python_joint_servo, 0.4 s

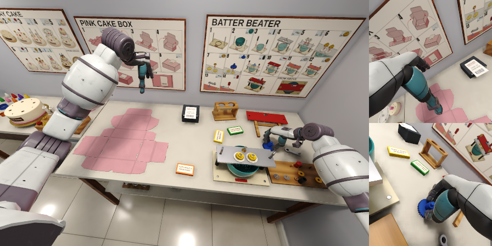R joints 22 44 -12 86 63 -60 -29, 662 -447 37, 0 0 -100, 86 51 0, 30, tips 22 33 153, 33 83 155, 9 83 154. L joints 53 39 -26 103 39 -92 28, 743 286 349, 0 0 -100, -100 0 0, 119, tips 21 13 152, 30 -130 154, 6 -130 154. Torso joints 569. Base. Camera 106 10 748, 68 8 -73, 12 -99 0
right.servo_j([0.385, 0.771, -0.207, 1.495, 1.091, -1.056, -0.508])
right.gripper.move(0.030)
right.move_thumb(0.022, 0.033, 0.153)
right.move_index(0.033, 0.083, 0.155)
right.move_middle(0.009, 0.083, 0.154)
left.servo_j([0.923, 0.675, -0.459, 1.792, 0.674, -1.612, 0.495])
left.gripper.move(0.119)
left.move_thumb(0.021, 0.013, 0.152)
left.move_index(0.030, -0.130, 0.154)
left.move_middle(0.006, -0.130, 0.154)
torso.move(0.569)
base.move(0.000, 0.000, 0.000)

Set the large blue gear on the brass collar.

right.servo_j([0.386, 0.771, -0.208, 1.494, 1.090, -1.056, -0.508])
right.gripper.move(0.017)
right.move_thumb(0.021, 0.040, 0.153)
right.move_index(0.033, 0.075, 0.155)
right.move_middle(0.009, 0.077, 0.154)
